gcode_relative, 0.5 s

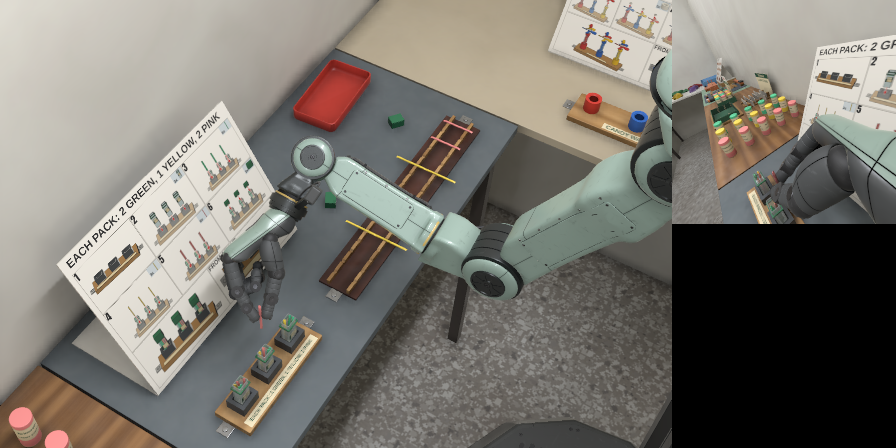R 605 197 143, -45 62 -64, 83 55 -6, 0, tips 19 46 148, 23 65 150, 8 53 83, -14 50 73. Base. Camera 132 928 1449, 26 -57 -78, -90 -43 1

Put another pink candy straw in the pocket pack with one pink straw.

G91 G1 X-16.8 Y23.4 Z-25.8 A-0.2 B-0.6 C0.0 S0.2
